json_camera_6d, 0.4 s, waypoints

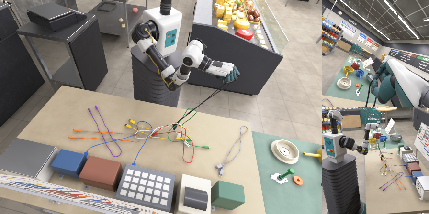R 319 -112 785, 56 66 50, 72 -9 -68, 0, tips 17 38 107, 19 52 109, 6 45 63, -10 43 56, -22 41 51. Base. Camera 910, 7 -65 -75
{"arm": {"position": [0.319, -0.112, 0.785], "rotation": [0.401, -0.748, 0.529, 0.725, -0.095, -0.683], "gripper": 0.000, "thumb": [0.017, 0.038, 0.107], "index": [0.019, 0.052, 0.109], "middle": [0.006, 0.045, 0.063], "ring": [-0.010, 0.043, 0.056], "little": [-0.022, 0.041, 0.051]}, "base": [0.000, 0.000, 0.000]}

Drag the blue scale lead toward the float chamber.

{"arm": {"position": [0.437, -0.058, 0.886], "rotation": [0.005, -0.789, 0.614, 0.839, -0.331, -0.431], "gripper": 0.000, "thumb": [0.018, 0.046, 0.103], "index": [0.021, 0.044, 0.104], "middle": [0.006, 0.045, 0.063], "ring": [-0.010, 0.043, 0.056], "little": [-0.021, 0.041, 0.051]}, "base": [0.000, 0.000, 0.000]}
